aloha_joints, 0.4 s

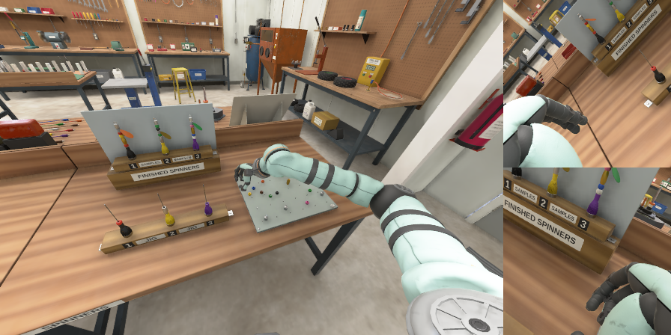R joints 56 59 -44 106 77 -67 79, 558 -149 122, -3 41 -91, 100 7 0, 14, tips 14 20 91, 14 58 92, 5 37 62. L joints -35 84 80 132 130 -105 64, 308 401 318, 0 0 -100, -100 0 0, 81, tips 13 10 103, 18 -89 104, 3 -90 105. Torso joints 228. Base. Head -20 32. Camera 153 -30 550, 72 -29 -63, -34 -94 5
[-0.616, 1.461, 1.400, 2.311, 2.277, -1.826, 1.121, 1.00, 0.013, 0.010, 0.103, 0.018, -0.089, 0.104, 0.003, -0.090, 0.105, 0.977, 1.023, -0.770, 1.854, 1.338, -1.172, 1.378, 0.18, 0.014, 0.020, 0.091, 0.014, 0.058, 0.092, 0.005, 0.037, 0.062, 0.228, 0.000, 0.000, 0.000, -0.352, 0.551]

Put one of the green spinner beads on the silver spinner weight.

[-0.617, 1.462, 1.400, 2.311, 2.276, -1.826, 1.121, 1.00, 0.013, 0.010, 0.103, 0.018, -0.089, 0.104, 0.003, -0.090, 0.105, 0.792, 1.134, -0.714, 1.748, 1.383, -0.939, 1.087, 0.18, 0.014, 0.020, 0.091, 0.014, 0.058, 0.092, 0.005, 0.037, 0.062, 0.228, 0.000, 0.000, 0.000, -0.352, 0.551]
